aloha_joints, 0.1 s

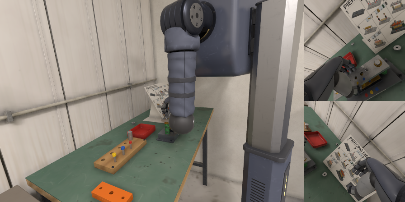R joints 78 71 -82 116 81 -52 6, 501 -251 1113, 0 -1 -100, 77 64 0, 39, tips 15 20 124, 21 74 125, 4 74 126, -12 75 122, -28 76 109. L joints 2 1 -56 117 -35 -105 66, 353 3 940, 0 0 -100, -92 -38 0, 42, tips 14 -18 124, 21 -75 126, 4 -75 126, -13 -75 121, -27 -88 110. Torso joints 844. Base. Camera -240 598 1206, 78 -59 -21, -62 -78 -8
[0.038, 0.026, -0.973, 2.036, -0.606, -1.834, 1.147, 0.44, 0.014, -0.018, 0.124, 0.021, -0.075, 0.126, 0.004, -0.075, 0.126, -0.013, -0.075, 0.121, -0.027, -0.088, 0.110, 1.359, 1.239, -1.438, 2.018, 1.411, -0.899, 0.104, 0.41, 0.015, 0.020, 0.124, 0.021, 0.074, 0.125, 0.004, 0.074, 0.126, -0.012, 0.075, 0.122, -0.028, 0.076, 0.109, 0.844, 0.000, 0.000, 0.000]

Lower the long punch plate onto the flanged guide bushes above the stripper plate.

[0.033, 0.029, -0.973, 2.033, -0.607, -1.827, 1.151, 0.29, 0.014, -0.048, 0.116, 0.021, -0.058, 0.122, 0.004, -0.066, 0.123, -0.012, -0.072, 0.121, -0.027, -0.089, 0.110, 1.359, 1.241, -1.438, 2.020, 1.409, -0.899, 0.106, 0.41, 0.015, 0.020, 0.124, 0.021, 0.074, 0.125, 0.004, 0.074, 0.126, -0.012, 0.074, 0.122, -0.028, 0.077, 0.109, 0.844, 0.000, 0.000, 0.000]
